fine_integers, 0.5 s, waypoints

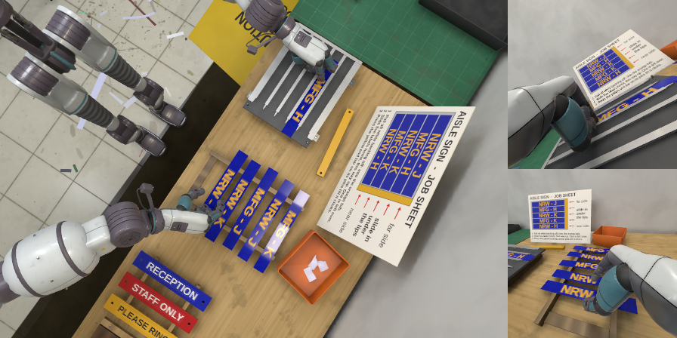R 569 -101 71, 0 58 -82, 100 1 1, 25, tips 21 27 153, 22 90 155, 9 55 93. L 646 388 64, 59 0 -81, -81 -2 -59, 0, tips 29 -53 100, 26 -56 152, 8 -54 93. Base. Camera 670 -19 1041, -4 6 -100, 84 55 0
56905,-10095,7127,-18603,-18818,-5972,2534,2105,2663,15345,2226,9020,15479,881,5455,9323,64556,38769,6408,-18858,18466,-6118,0,2939,-5347,10012,2636,-5613,15242,825,-5442,9324,0,0,0

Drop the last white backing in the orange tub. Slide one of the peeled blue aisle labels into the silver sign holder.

56980,-10015,6926,-18538,-18726,-6081,2537,2118,2637,15348,2221,9031,15477,878,5452,9330,64454,44784,1971,-18888,18516,-5934,0,3002,-5477,10010,2768,-4815,14865,823,-5441,9317,-8,-33,-13
